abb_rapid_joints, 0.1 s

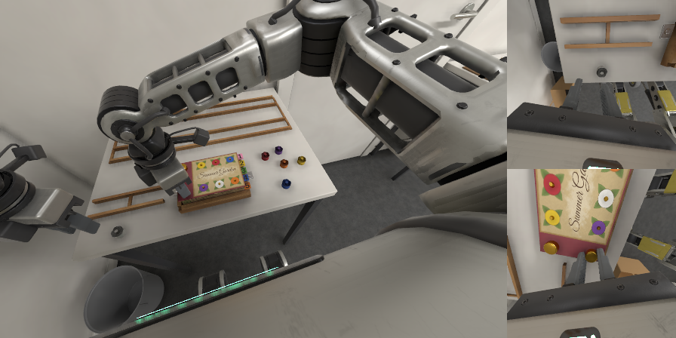R joints 97 -2 -104 94 -84 76 -19, 345 86 848, 0 0 -100, -92 -39 0, 21. L joints 88 78 -94 135 86 -86 40, 304 280 864, 0 0 -100, -29 -96 0, 34. Torso joints 344. Base. Head -17 55. Camera 109 -21 1206, 55 -17 -82, -29 -96 0
T_ROB_R: MoveAbsJ [96.7,-1.9,-104.2,93.7,-83.9,75.5,-18.9], vmax, fine, tool0;
T_ROB_R: g_MoveTo 21.4;
T_ROB_L: MoveAbsJ [88.4,78.0,-94.3,134.9,85.6,-86.3,40.4], vmax, fine, tool0;
T_ROB_L: g_MoveTo 34.1;
Set_torso [343.6];
Set_base [0.0,0.0,0.0];
Set_head [-17.0,55.0];

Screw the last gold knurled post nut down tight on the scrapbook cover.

T_ROB_R: MoveAbsJ [97.3,-2.1,-104.9,93.6,-83.2,74.6,11.9], vmax, fine, tool0;
T_ROB_R: g_MoveTo 0.0;
